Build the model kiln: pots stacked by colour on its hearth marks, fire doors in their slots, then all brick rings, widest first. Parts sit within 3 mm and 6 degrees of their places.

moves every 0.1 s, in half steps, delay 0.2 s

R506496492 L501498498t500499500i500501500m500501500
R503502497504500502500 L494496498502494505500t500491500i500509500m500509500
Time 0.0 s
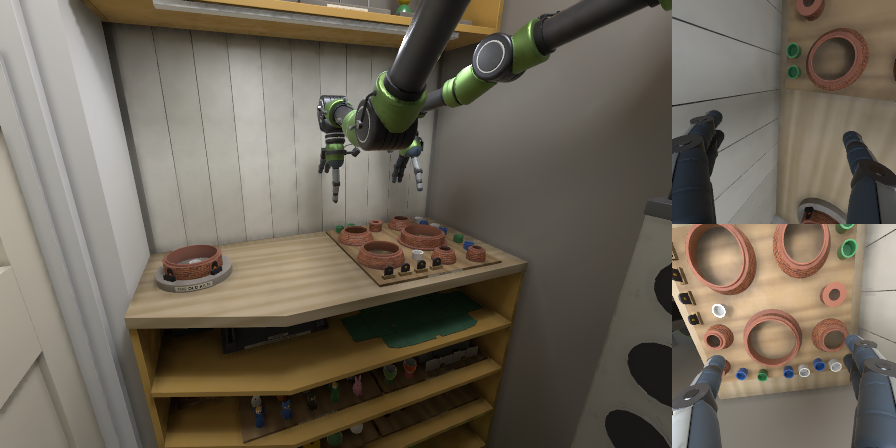C519 R562554509500600500470500595126t500425646i512574647m488574647e602468457 L496553504486588546526548416126t500575645i512426647m488426647e526505411

R503514503509502504500e508532492 L481494499504486510500t500488500i500512500m500512500
R498528514518502508500e516568477 L457490499509470521500t500489500i500511500m500511500
R493542521528502512500 L430486501513452531500t500489500i500511500m500511500
R487542525536502517500 L411482495516436539500t500489500i500511500m500511500
R480532522539502521500 L402482491519424543500t500489500i500511500m500511500
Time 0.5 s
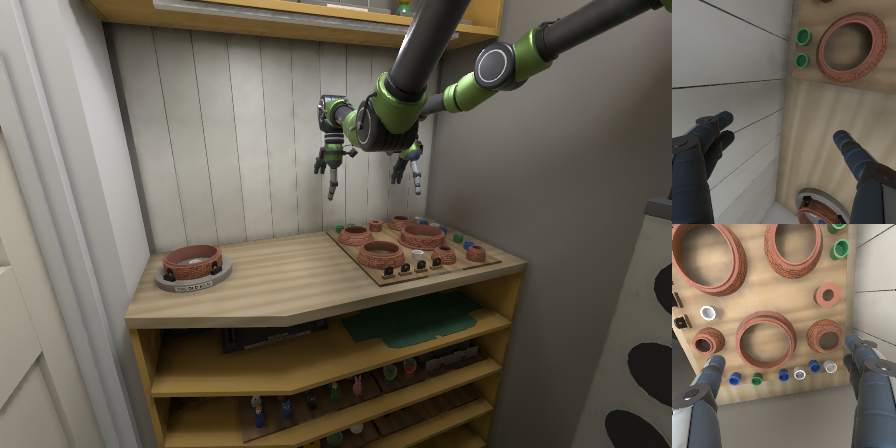C519 R560559513495599511471488595126t500425646i512574647m488574647e604478453 L487552504465582545535556425102t500560646i512441647m488441647e526506410

R477514514538500523500 L403482483520418541500t500489500i500511500m500511500
R475496503538498523500 L409482479519414536500t500489500i500511500m500511500
R478478491537496524500 L415484475519412532500t500489500i500511500m500511500
R480464481536496524500 L421486471519412527500t500489500i500511500m500511500
R483448469535496526500 L431488469519410521500t500489500i500512500m500512500
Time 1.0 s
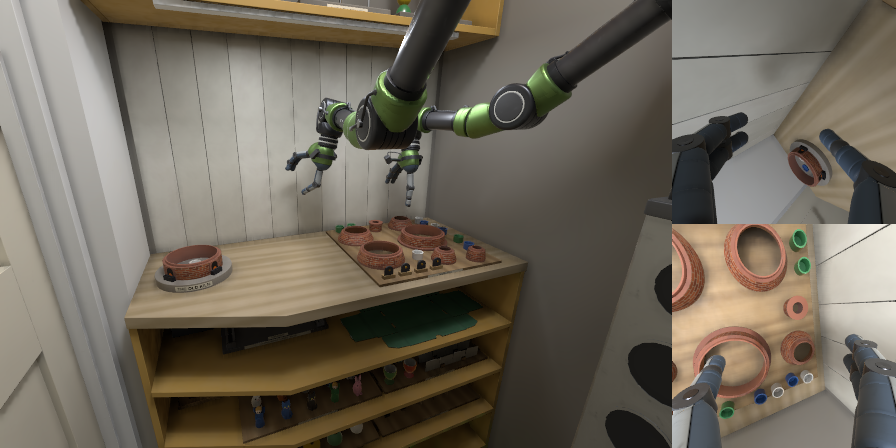C519 R555561515481591536475460588126t500425646i512574647m488574647e611501439 L467548501426563523552575459072t500545646i512456647m488456647e525503413

R485438459533494525500 L440490466519410517500t500488500i500512500m500512500
R489438454529494523500 L454492470517420511500t500495499i500504499m500504499
R496444459523494518500 L470494474515438506500t500486497i500510498m500510498
R500454465516496513500 L480494481513452501500t500496499i500503499m500503499
R501458468512496512500 L487496486509460499500t500489498i500509499m500509499
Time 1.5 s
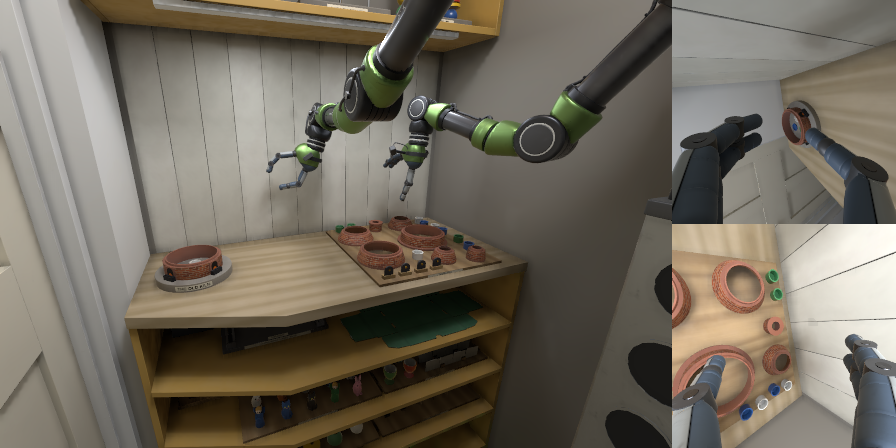C519 R552549508465576554480437575126t500425646i512574647m488574647e619515424 L454547494418553480554584503045t500531645i512469646m488469646e519488424

R502460468513496510500 L493494486507470499500t500504501i500499501m500499501
R505448457516494513500 L500492485505480498500e480422533
R510428441521492517500
R509432443519494517500 L503494488
R507458462 L505496489500500500500
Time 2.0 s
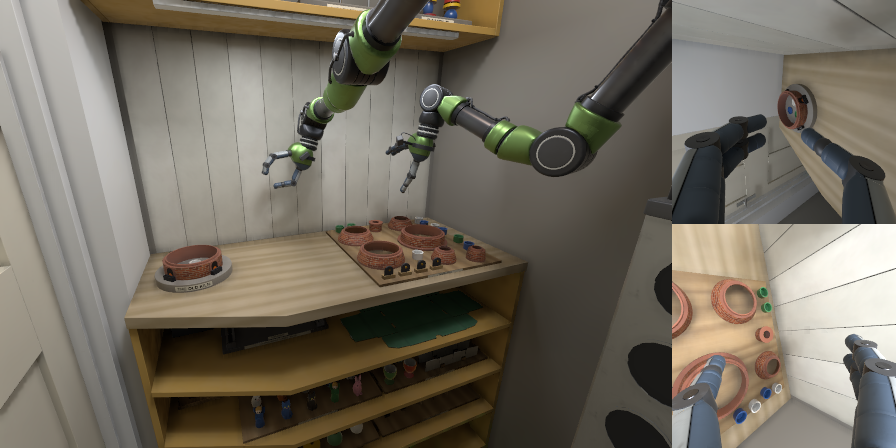C519 R552536499454564562485426565126t500425646i512574647m488574647e624521415 L451546492424555465552583519041t500530645i512472646m488472646e514471432

L504496491
hold
hold
hold
hold
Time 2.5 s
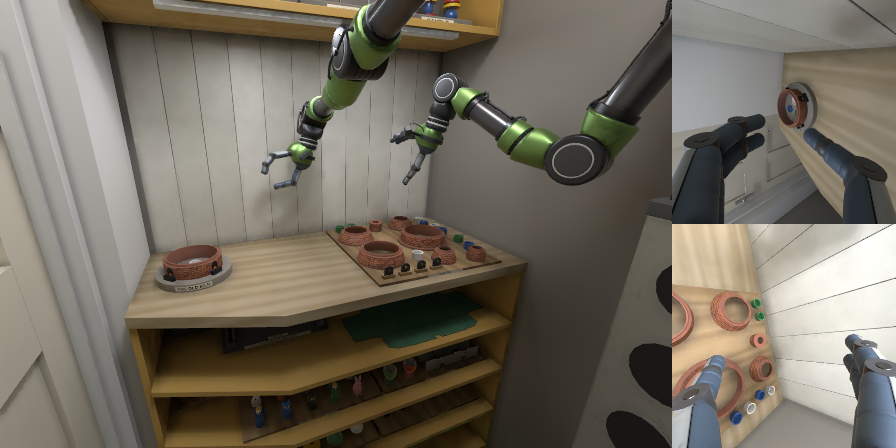C519 R552533496452561564487423563126t500425646i512574647m488574647e627523411 L451547492424555465552583519042t500530645i512471647m488471647e514470432

hold
R504496495
hold
R503496497
hold
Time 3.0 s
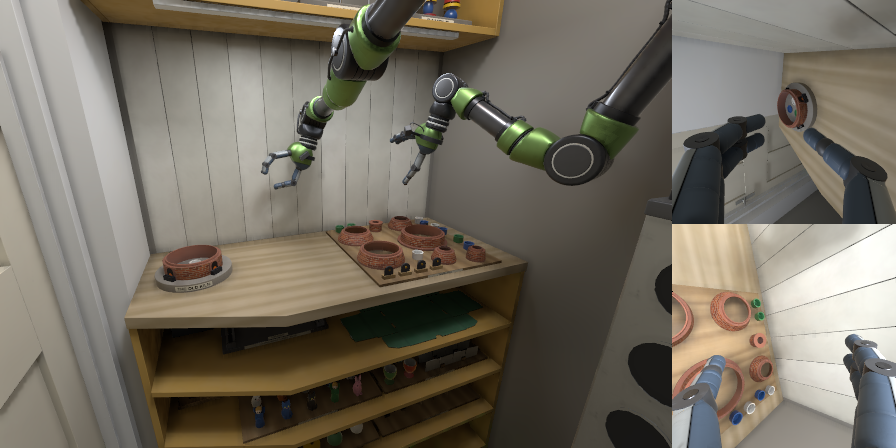C519 R553533495452561564487423563126t500425646i512574647m488574647e627523411 L451546492424555465552583519042t500530645i512471647m488471647e514470432

hold
R503494493502498501500 L513506486503492499500e505522493
R505486487503498503500 L525520476504484500500e510538487
R507474477507498505500 L551544461510468498500
R508462471510498508500 L575560451518452494500
R511456463511498509500 L599566451526436489500
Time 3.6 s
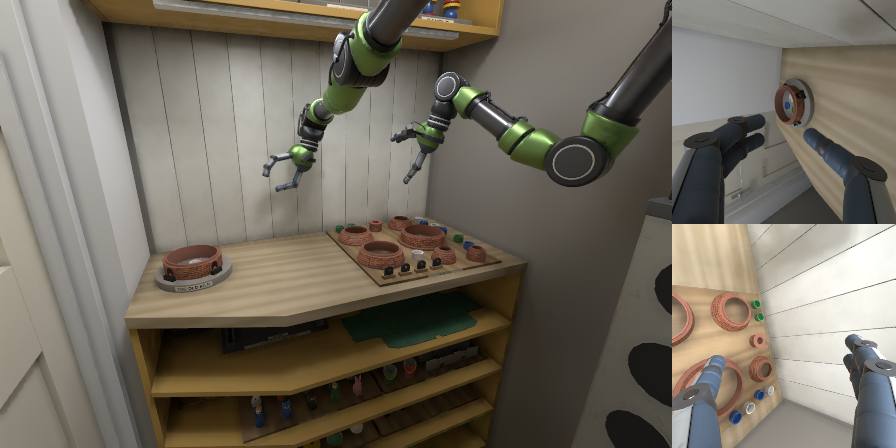C519 R553531494451559564487422561126t500425646i512574647m488574647e628524409 L455550490428557460551582525042t500530645i512471647m488471647e515476430

R513452460512496512500 L615560459534428486500
R515452459511496511500 L625542477539426480500
R515452459511496511500 L627522493543428475500
R517452459511498509500 L627494512546430469500
R517452459511498509500 L628470526547434466500
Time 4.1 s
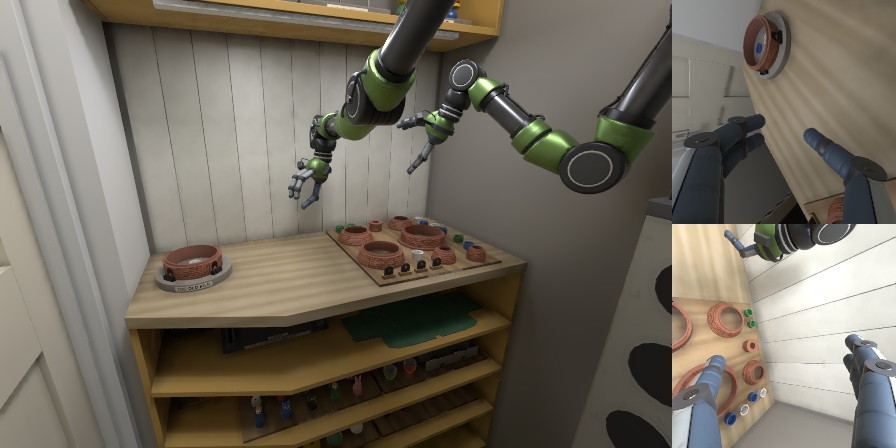C519 R555521486445550567492417555126t500425646i512574647m488574647e632526403 L479562483460576448536565567042t500530645i512471647m488471647e522497418

R517452459511498509500 L626446536547442461500
R519454460511496509500 L621430538546450458500
R519456460511496509500 L609416535541460459500
R518458462510498508500 L595412531538468462500
R516466468508498508500 L573424522528478469500
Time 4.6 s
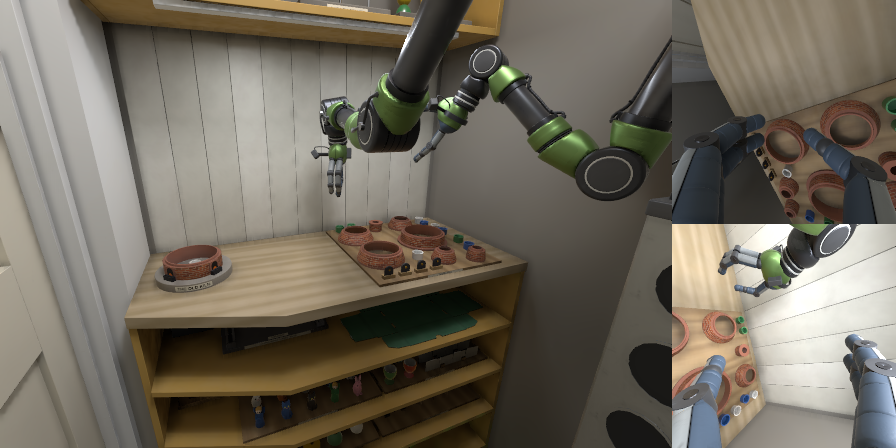C519 R559511478441540570496412547126t500425646i512574647m488574647e636528398 L507552490504595470515529594042t500530645i512471647m488471647e527508408

R512476477 L551444513520486478500
R507488488503498503500 L528468505510494487500
hold
R501498498
hold
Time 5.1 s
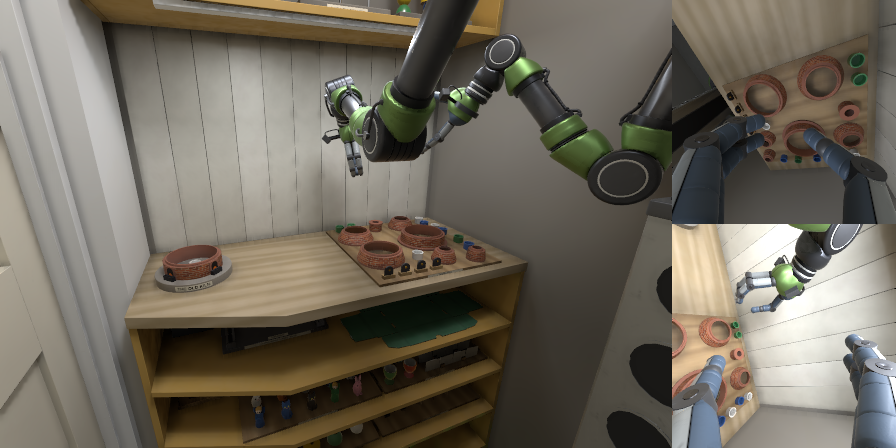C519 R561506473438535571499410544126t500425646i512574647m488574647e639529395 L518541494521597485508514599042t500530645i512471647m488471647e528510405

hold
L501498498
hold
B500501497
B498503489
B496506476
B495509464
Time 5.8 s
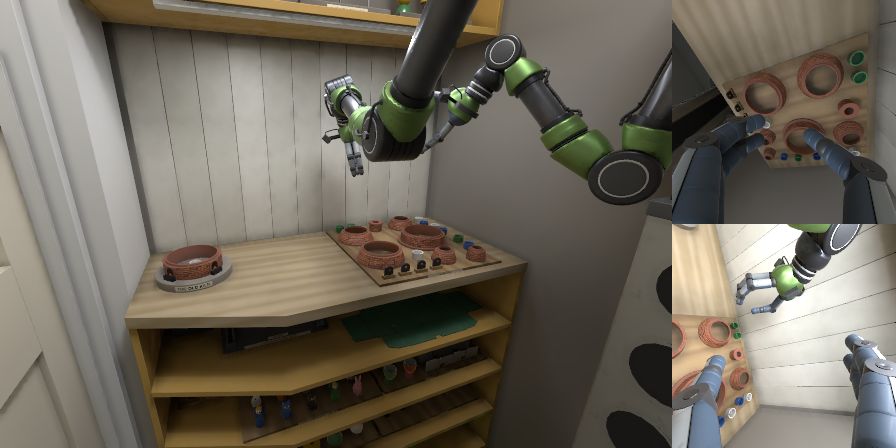C519 R561506473439535571500410544126t500425646i512574647m488574647e639529394 L519541494522596485509514599042t500530645i512471647m488471647e529510406

B494512453
B492514443
B490516435
B490517429
B490519425
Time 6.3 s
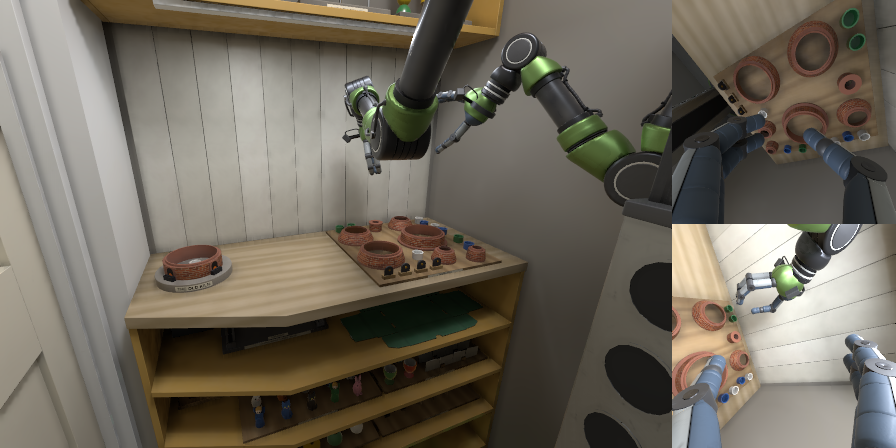C519 R578506474451535580507410543126t500425646i512574647m488574647e642529381 L539541502519596481525514596042t500530645i512471647m488471647e535510413

B490519423
B490519423
B490518425
B490518430
B491516437
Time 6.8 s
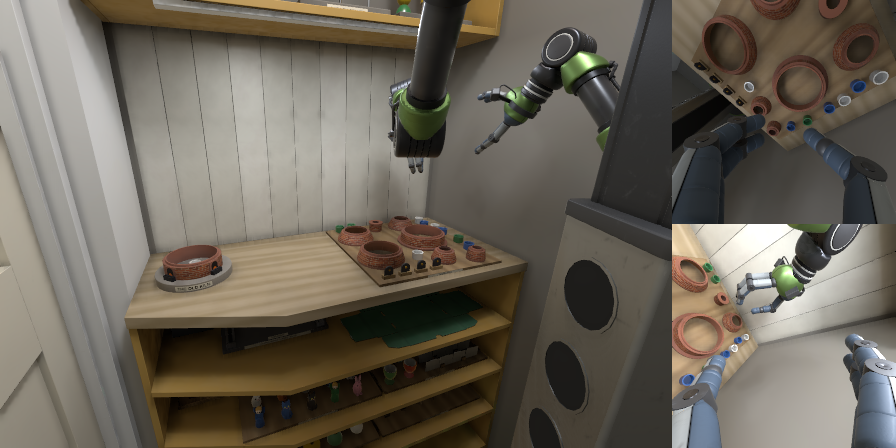C519 R606506468476535591519410540126t500425646i512574647m488574647e641529362 L577541506513596477551514585042t500530645i512471647m488471647e548510422

B492513446
B494511456
B495508467
B497505479
B499502491
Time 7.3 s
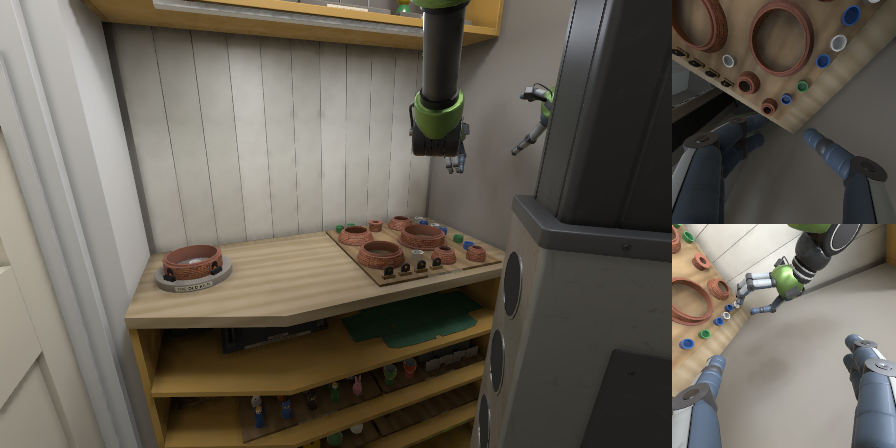C519 R625506459495535594526410535126t500425646i512574647m488574647e637529349 L604541502508596475567514573042t500530645i512471647m488471647e558510426

hold
hold
hold
hold
hold
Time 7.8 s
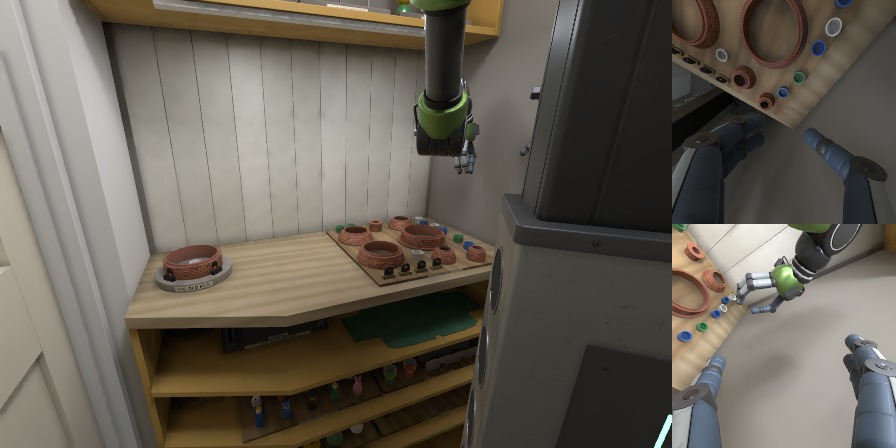C519 R627506458497535594527410534126t500425646i512574647m488574647e637529348 L607541501507596475569514571042t500530645i512471647m488471647e559510426

R499504497e501506503 L499504497e501504503
R501516498e501516503 L501516498e501514503
R501530498e501530503 L501530498e501528503
R501544498e500542500 L501542498e501540503
R499556497e502550496 L499554497e500548500
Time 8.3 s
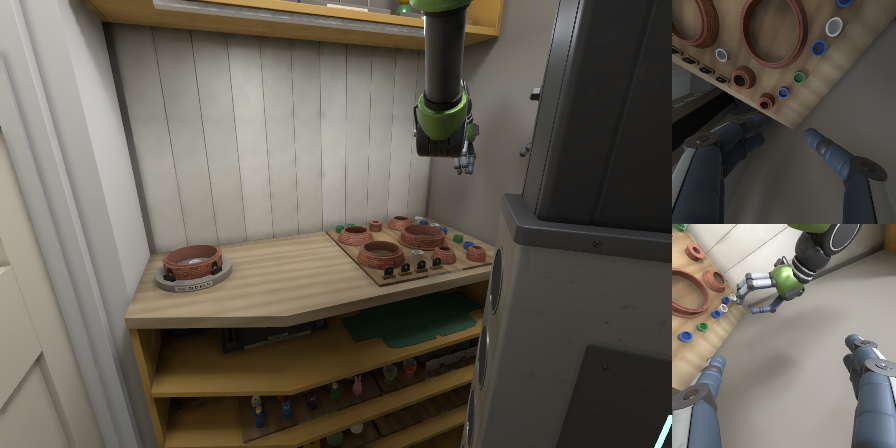C519 R627507458497535594527410534126t500425646i512574647m488574647e637531348 L607543501507596475569514571042t500530645i512471647m488471647e559513426

R499560497e500552494 L499560497e500552500
R499556497e501552498 L499556497e500550500
R499552497e500550500 L499550497e501550503
R499550497e501550503 L499548497e501548503
R501550498e499550502 L501550498e501548503
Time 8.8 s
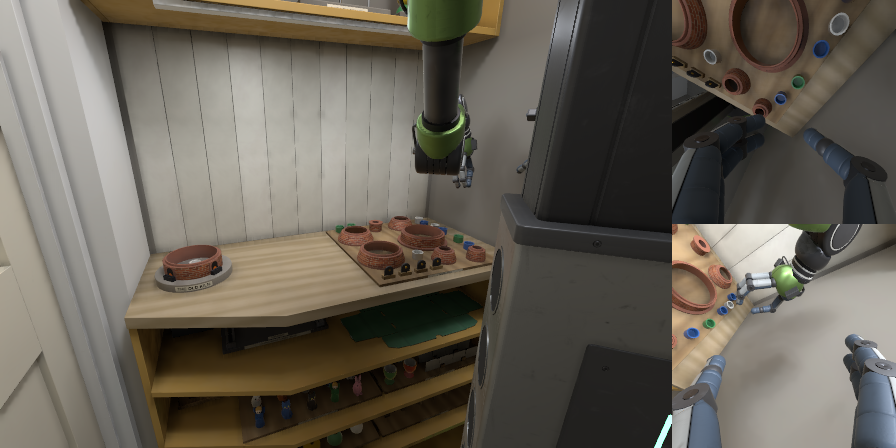C519 R627519458497535594527410534126t500425646i512574647m488574647e637542346 L607555501507596475569514571042t500530645i512471647m488471647e558524426

R501548498e501550503 L501548498e501548503
R501548498e501550503 L501548498e501548503
R499546497e500550504 L499546497e501548503
R500546496e500550504 L499546497e501548503
R499548497e500550504 L499548497e501550503
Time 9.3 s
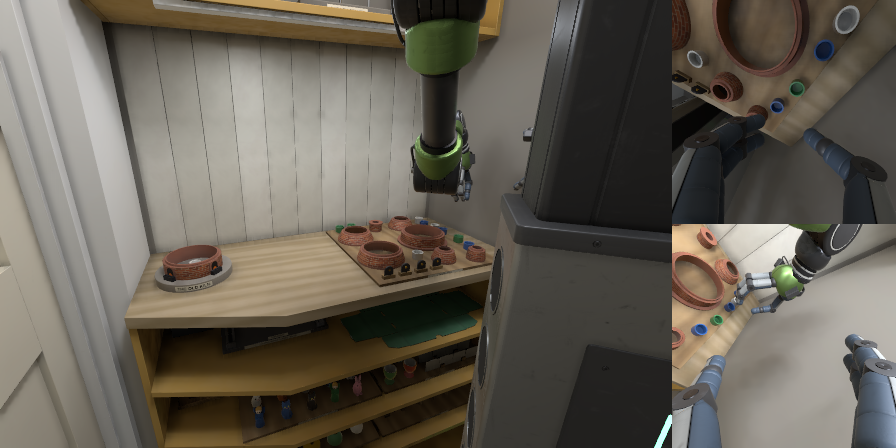C519 R627531458497535594527410534126t500425646i512574647m488574647e637553346 L607566501507596475569514571042t500530645i512471647m488471647e558535426

R499550497e501552503 L499550497e501550503
R501552498e501552503 L501550498e501550503
R501550498e501552503 L501550498e501550503
R501550498e501552503 L501550498e501550503
R499546497e500552504 L499546497e501550503
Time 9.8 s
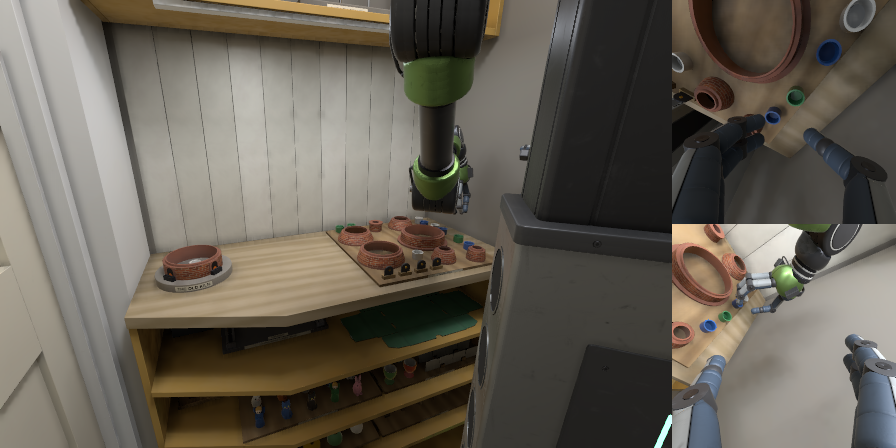C519 R627542458497535594527410534126t500425646i512574647m488574647e637564347 L607577501507596475569514571042t500530645i512471647m488471647e558546426

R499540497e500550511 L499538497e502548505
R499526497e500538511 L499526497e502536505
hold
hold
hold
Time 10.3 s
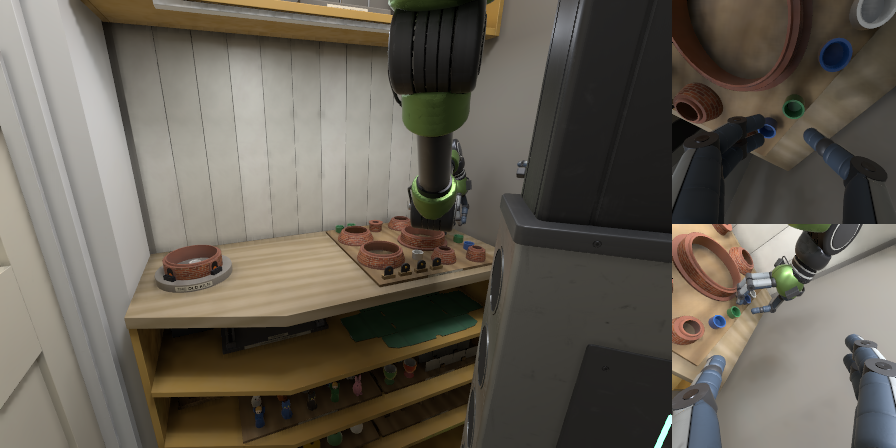C519 R627550458497535594527410534126t500425646i512574647m488574647e637574348 L607586501507596475569514571042t500530645i512471647m488471647e559555426

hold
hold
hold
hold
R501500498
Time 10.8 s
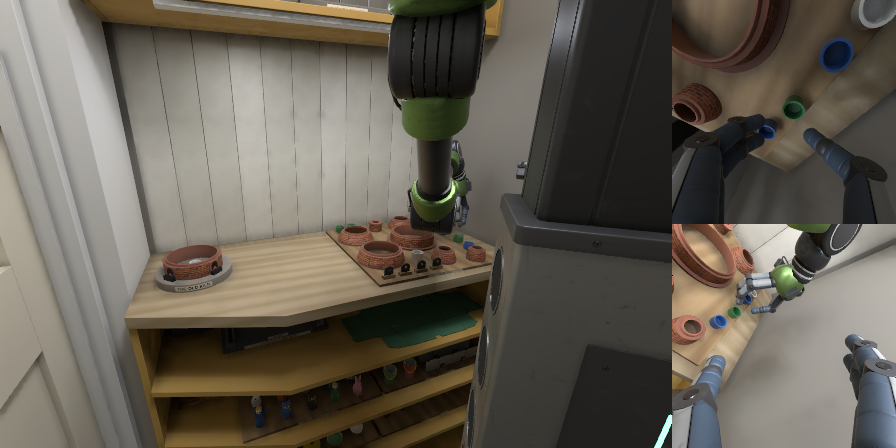C519 R627551458497535594527410534126t500425646i512574647m488574647e637574348 L607586501507596475569514571042t500530645i512471647m488471647e559555426

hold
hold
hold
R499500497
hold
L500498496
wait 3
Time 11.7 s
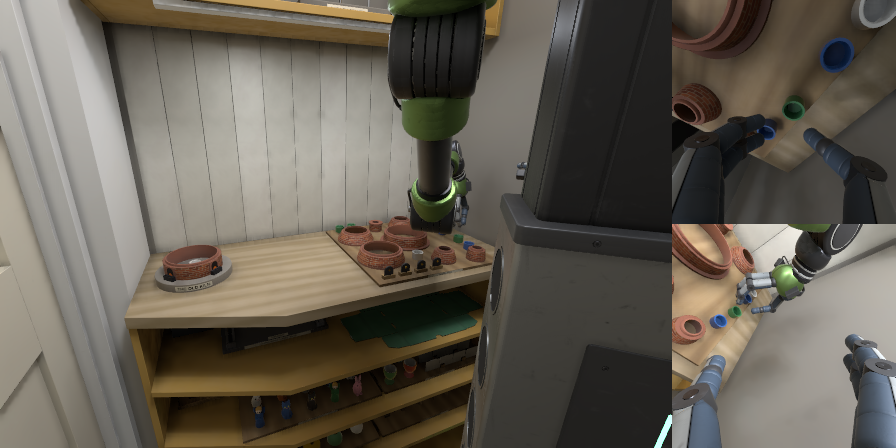C519 R627551458497535594527410534126t500425646i512574647m488574647e637574348 L607586501507596475569514571042t500530645i512471647m488471647e559555426

L503512503
L503528508
L505540509
L504542506
L501540503
L500538500
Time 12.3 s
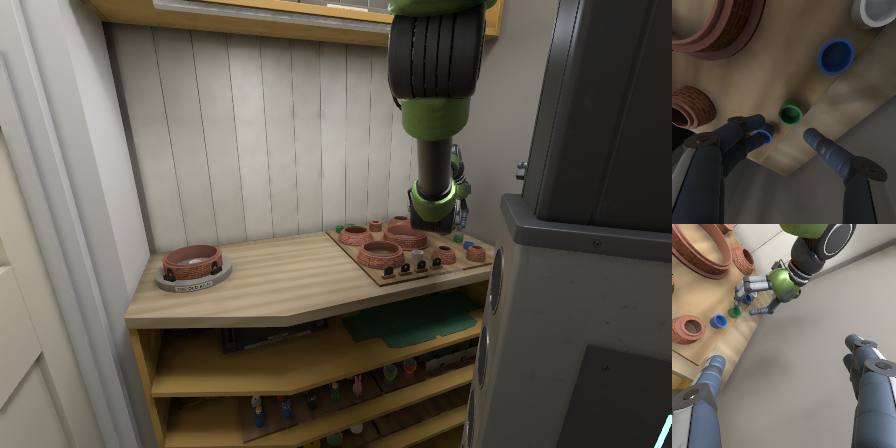C519 R627551458497535594527410534126t500425646i512574647m488574647e637574348 L608591502507596474569514571042t500530645i512471647m488471647e559555426

L499532497
L499524497
L501514498
hold
hold
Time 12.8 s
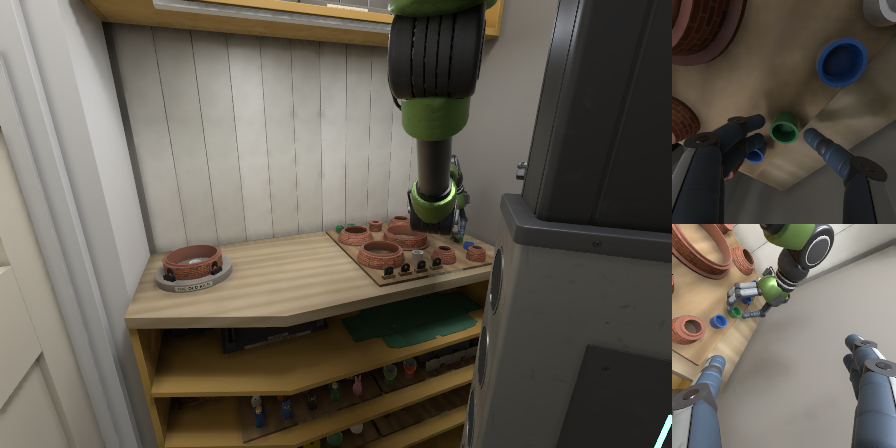C519 R627551458497535594527410534126t500425646i512574647m488574647e637574348 L608598502507596474569514571042t500530645i512471647m488471647e558556425

hold
Lt500497500i500504500m500504500
Lt500489500i500510500m500510500
Lt500497500i500502500m500502500
Lt500499500i500502500m500502500
Lt500498500i500501500m500501500
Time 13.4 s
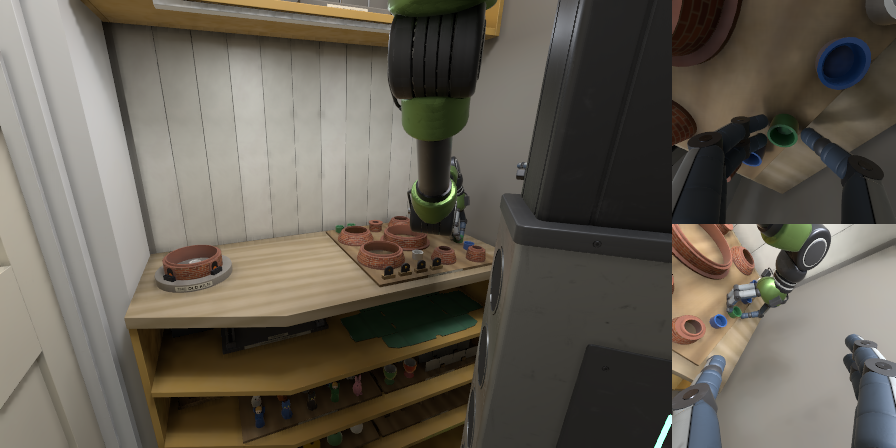C519 R627551458497535594527410534126t500425646i512574647m488574647e637574348 L608599502507596475569514571029t500524645i512477647m488477647e558556425

Lt500496499i500504499m500504499
Lt500498500i500503500m500503500
Li500501500m500501500
Lt500497499i500502499m500503499
Lt500497499i500501499m500502499
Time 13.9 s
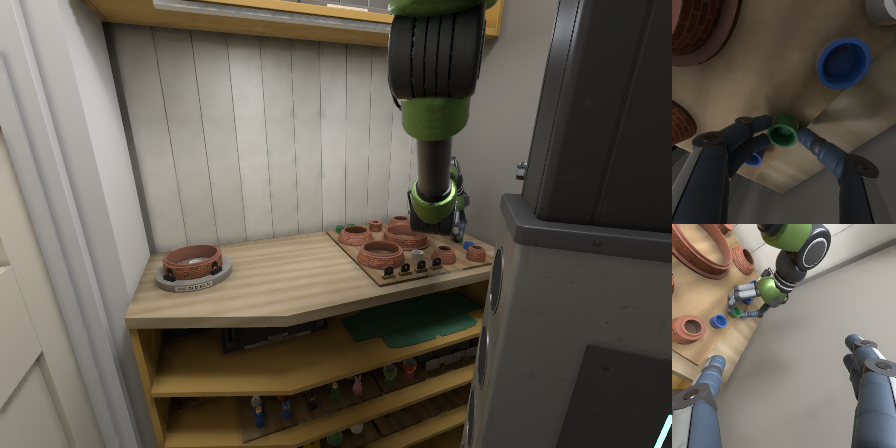C519 R627551458497535594527410534126t500425646i512574647m488574647e637574348 L608599502507596475569514571028t500523645i512479646m488478647e558556425

L499496497
L499484497i500501500
L496468498t500497500i500502500m500503500
L481444494
L457428488
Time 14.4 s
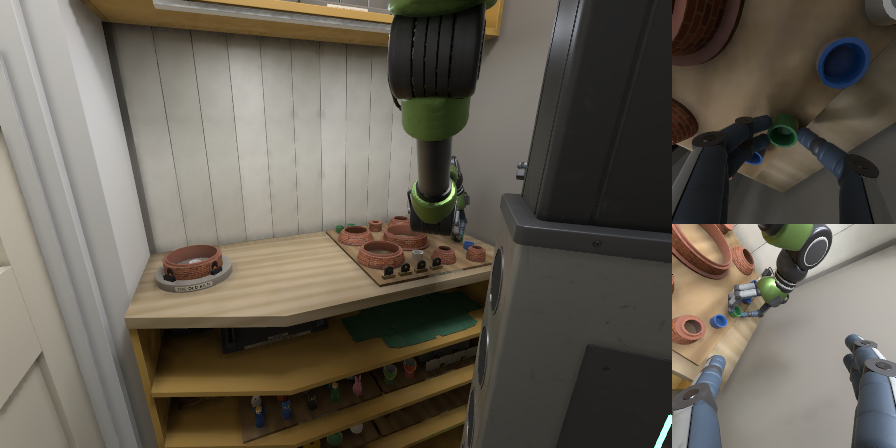C519 R627551458497535594527410534126t500425646i512574647m488574647e637574348 L608597502507596475569514571027t500522645i512479646m488478646e558556425

L422432478500498500500t500496499i500503500m500504499
L395450471500496500500t500495499
L377472463500492500500i500504499m500505498
L370484463500490500500t500494498
L367490461497488501500
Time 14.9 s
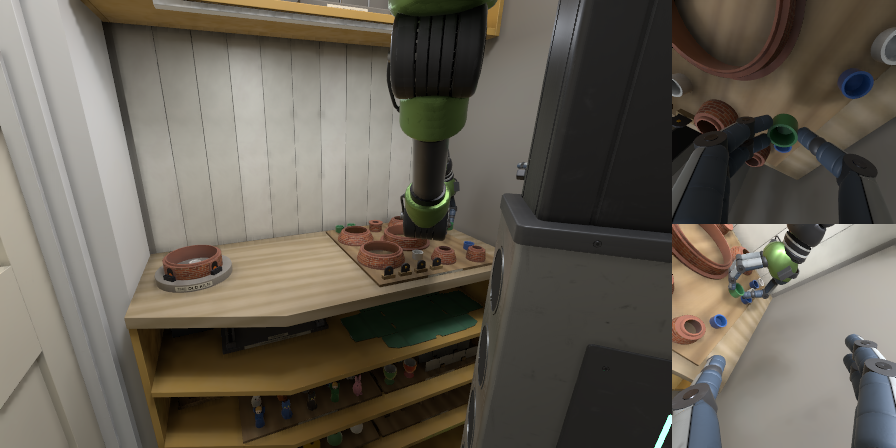C519 R627551458497535594527410534126t500425646i512574647m488574647e637574348 L591585498508597476567513573026t500522645i512480647m488479647e551560422

L366492463497486501500i500504499m500505499
L368494464497484501500m500506499
L368494464500484500500
L368494462500482500500
L367494461499482502500
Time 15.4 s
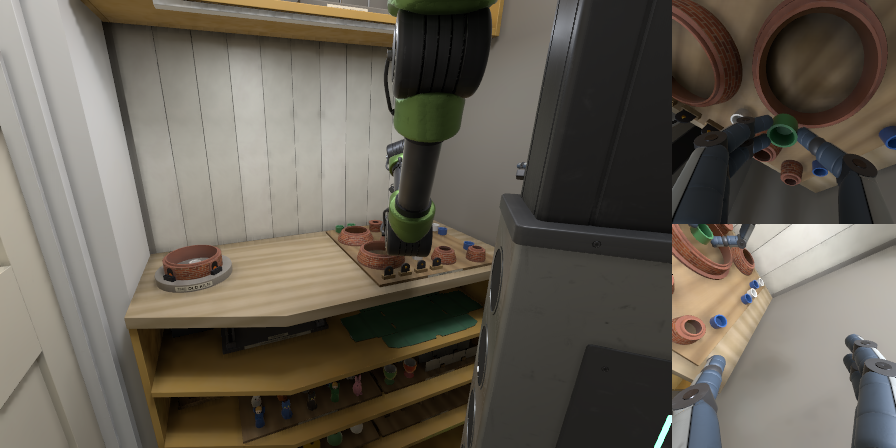C519 R627551458497535594527410534126t500425646i512574647m488574647e637574348 L562583491511596476559513580025t500522645i512480646m488479647e539566413

L368492464499482502500
L368492464499484502500
L368492462499484502500
L368494462499484502500
L368494462499482502500
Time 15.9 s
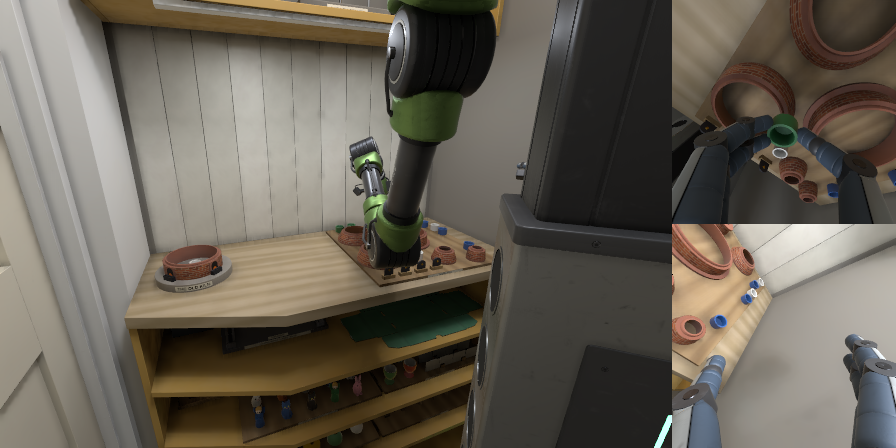C519 R627551458497535594527410534126t500425646i512574647m488574647e637574348 L533582483514597478548513587025t500522645i512480646m488479647e530569406

L368494464500482500500
L368492462500482500500
L368492462499484502500
L368492462499484502500
L368492464499484502500
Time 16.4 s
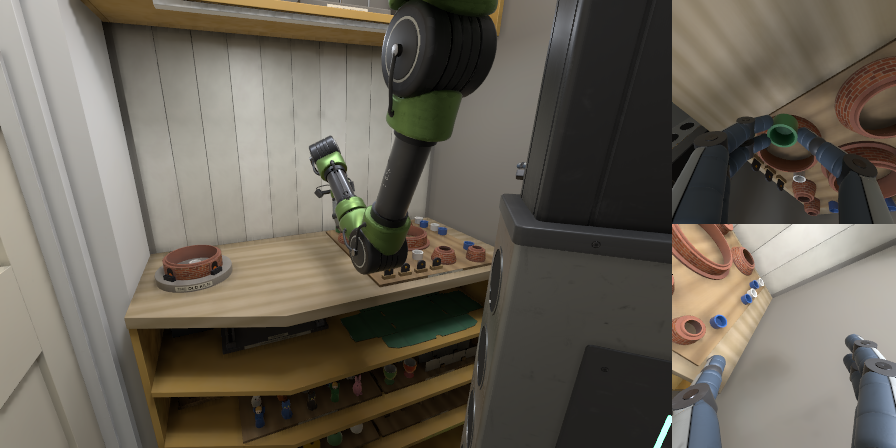C519 R627551458497535594527410534126t500425646i512574647m488574647e637574348 L504581475517596480536513592025t500522645i512480646m488479647e521569403

L368492462499482502500
L368492462499482502500
L368492462500482500500
L368492462500484500500
L368492462499484502500
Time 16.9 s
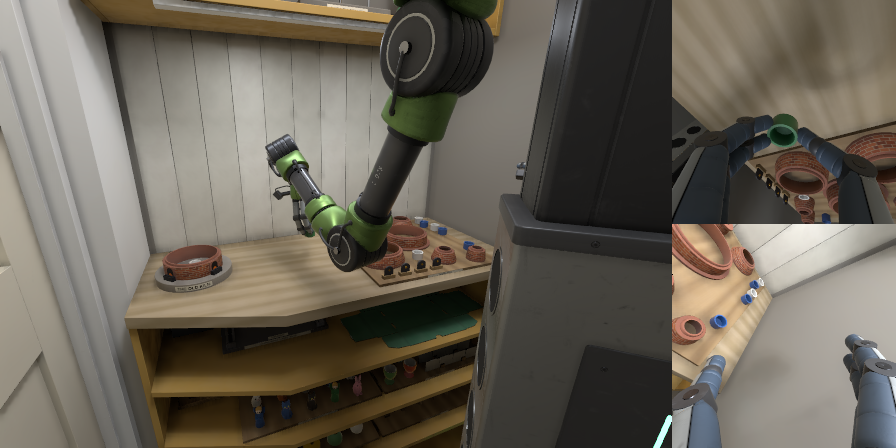C519 R627551458497535594527410534126t500425646i512574647m488574647e637574348 L475580468520596482523514596025t500522645i512480646m488479647e509566404

L368492462499484502500
L368492462501482503500
L368492462501482503500
L368492462501484503500
L368492462499486502500
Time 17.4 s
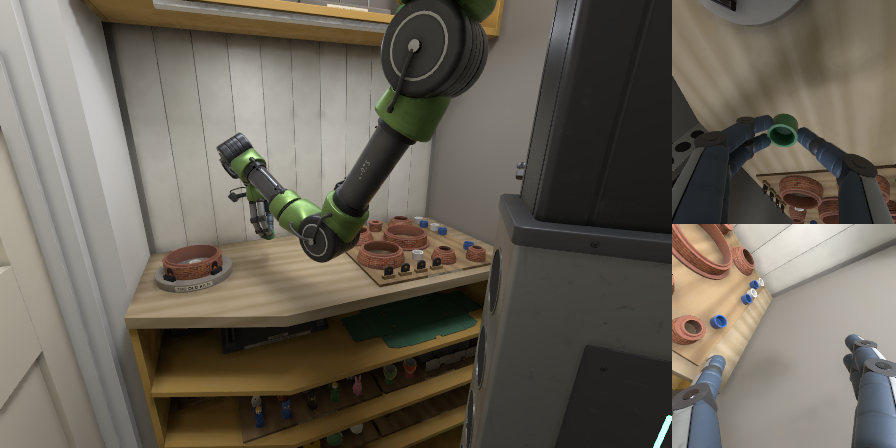C519 R627551458497535594527410534126t500425646i512574647m488574647e637574348 L446579460522596484511514599025t500522645i512480646m488479647e494559404

L368492462500490500500
L370494463500492500500
L380502465501494503500
L398512470501496503500
L429522477
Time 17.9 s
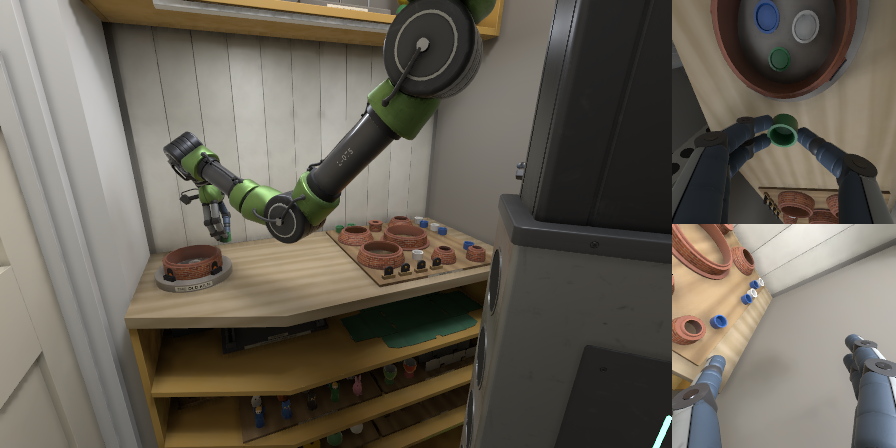C519 R627551458497535594527410534126t500425646i512574647m488574647e637574348 L417578453523596486503514599025t500522645i512480646m488479647e477547404

L460526487
L483518493
L497508497
hold
hold
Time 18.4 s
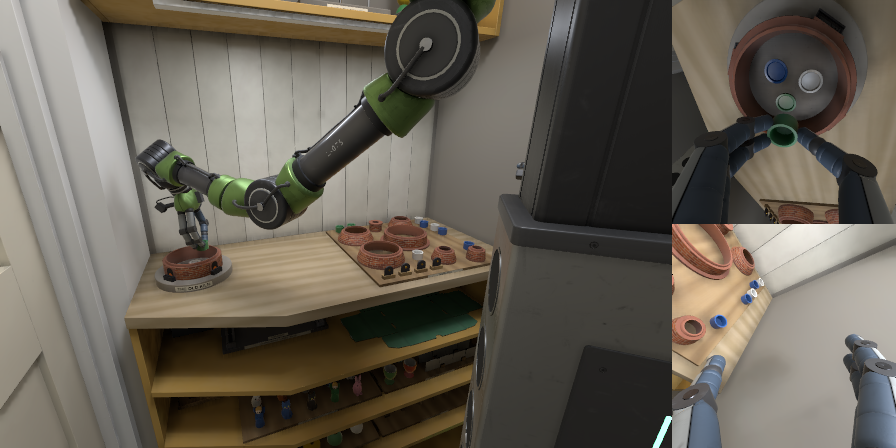C519 R627551458497535594527410534126t500425646i512574647m488574647e637574348 L407583450523596486502514599025t500522645i512480646m488479647e471542403

hold
hold
hold
L503496499
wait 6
L501514492
L501530487501500503500
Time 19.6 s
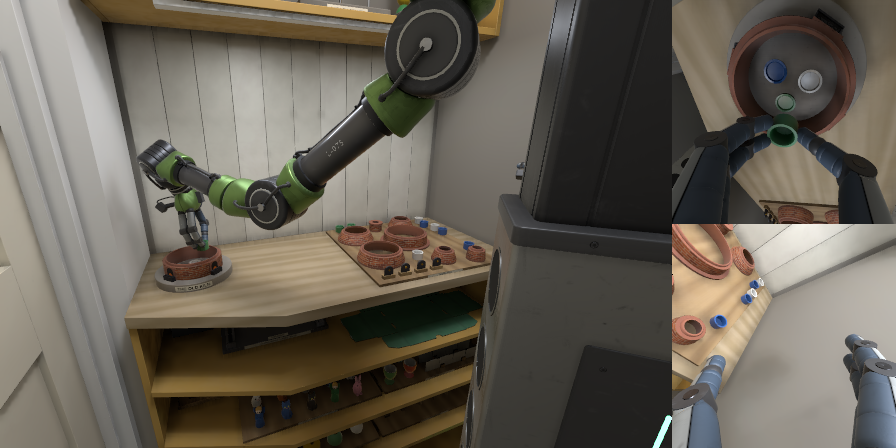C519 R627551458497535594527410534126t500425646i512574647m488574647e637574348 L408583450523596486502514599025t500522645i512480646m488479647e471542403

L502542486
L501542487501500503500
L501540492
L502538494
L502532496
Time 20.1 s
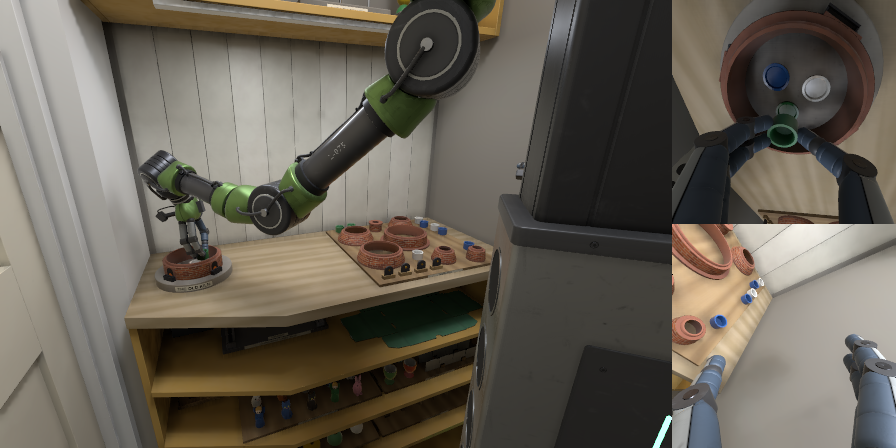C519 R627551458497535594527410534126t500425646i512574647m488574647e637574348 L408591448521597487502513599025t500522645i512480646m488479647e473545402

L501522498
hold
hold
hold
L501498498
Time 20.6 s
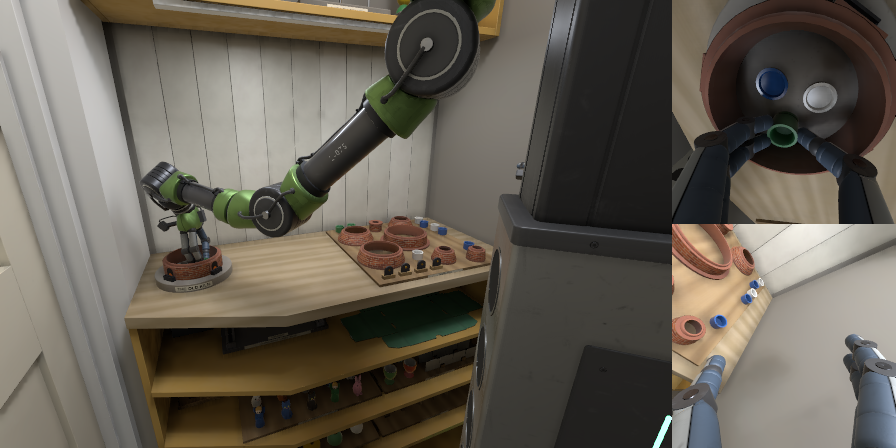C519 R627551458497535594527410534126t500425646i512574647m488574647e637574348 L408596448521597487502513599025t500522645i512480646m488479647e474546402

hold
Lt500496499m500504499
Lt500499500i500501500m500501500
Lt500501500i500499500m500499500
Lt500502500i500498500m500498500
Lt500503500i500496500m500497500
Lt500503500m500497500
Li500497500m500497500
Li500498500
L502494496t500501500i500498500
L502470496t500501500
L504442500
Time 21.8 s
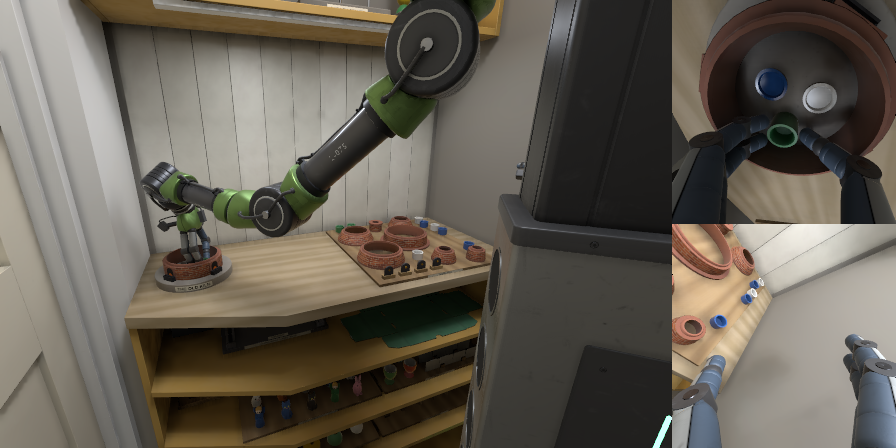C519 R627551458497535594527410534126t500425646i512574647m488574647e637574348 L408596448521597487502513599034t500526645i512475647m488474647e474546402

L514416508
L530406521
L558418544503502503500
L581440565504506506500
L601470579507510509500
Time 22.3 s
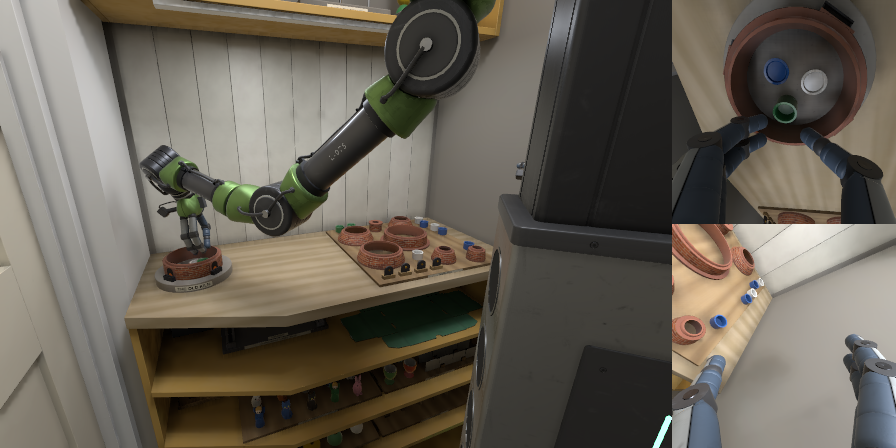C519 R627551458497535594527410534126t500425646i512574647m488574647e637574348 L410582451521597487502513599036t500527645i512474647m488474647e475546404

L610492585508512512500
L611506586510514513500
L611512586511514515500
L611514586513514514500
L611514586513516514500
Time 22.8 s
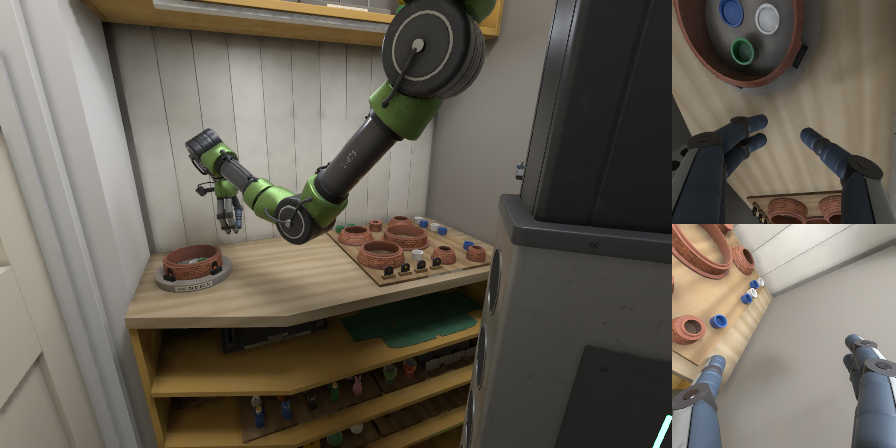C519 R627551458498535594527410534126t500425646i512574647m488574647e637574348 L432577469511599491509508599036t500527645i512474647m488474647e490555409

L611514586513516514500
L610514585513516514500
L610516585513516514500
L610516585514516513500
L611514586516516513500
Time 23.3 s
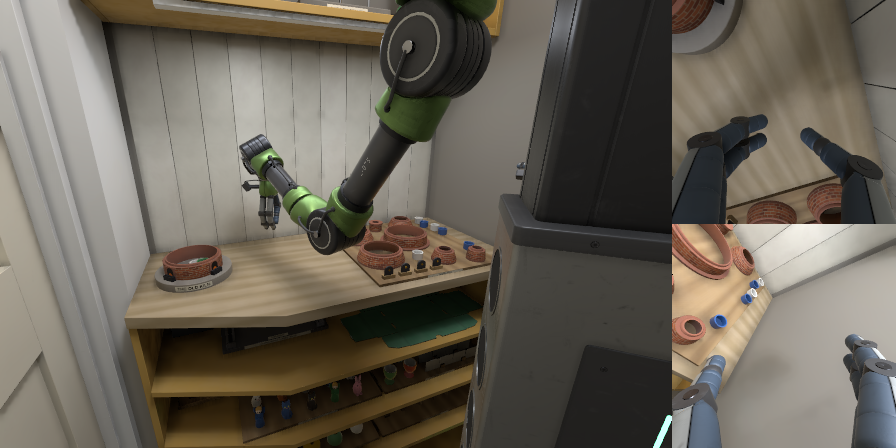C519 R627551458497535594527410534126t500425646i512574647m488574647e637574348 L458581490498600501521500598036t500527645i512474647m488474647e505561411

L612514584516514513500
L611514586516514513500
L610516585516516513500
L610516585517516511500
L608514583515514511500
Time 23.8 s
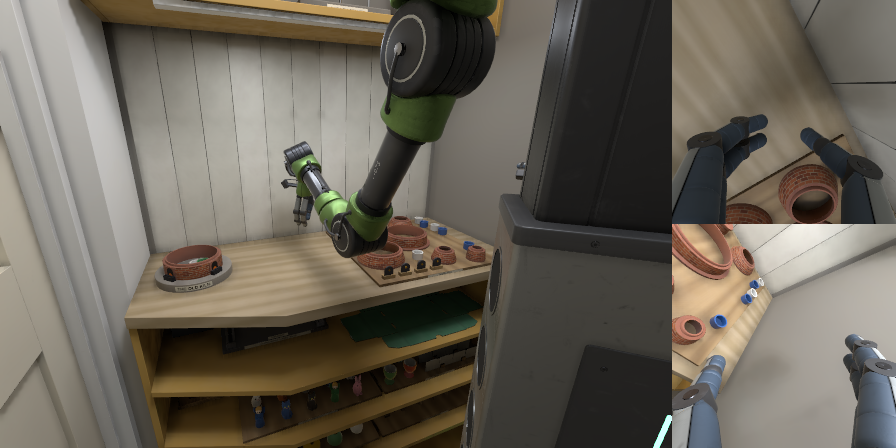C519 R627551458497535594527410534126t500425646i512574647m488574647e637574348 L482585510489599512533492594036t500527645i512474647m488474647e517564414

L602514578512510507500
L592510571508506506500
L571508554506504502500
L549504538
L526502520
